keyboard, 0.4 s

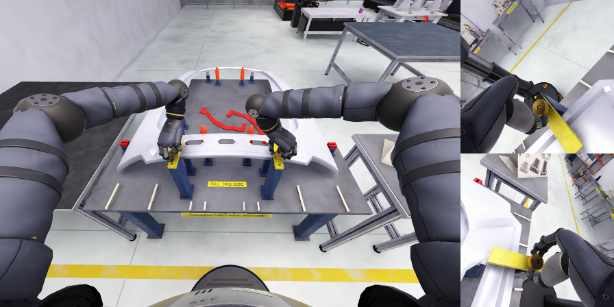R 183 482 404, -1 100 1, 95 1 -30, 29, tips 14 24 124, 24 66 126, 6 69 126, -10 43 56, -22 42 51. L -216 482 406, 0 100 -1, 28 1 96, 30, tips 16 -23 124, 25 -69 126, 6 -67 126, -10 -43 56, -22 -42 51. Base. Head 0 50. Camera 773, 0 77 64, 100 0 0

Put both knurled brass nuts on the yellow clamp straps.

R> a1 s1 q46 z23 thumb 0 -8 0 index -1 16 -1 middle 0 9 -1 ring 0 -2 6 little -1 0 3 L> r1 s1 q46 z20 thumb -1 7 0 index -1 -8 0 middle 0 -11 0 ring 1 2 6 little 0 1 4
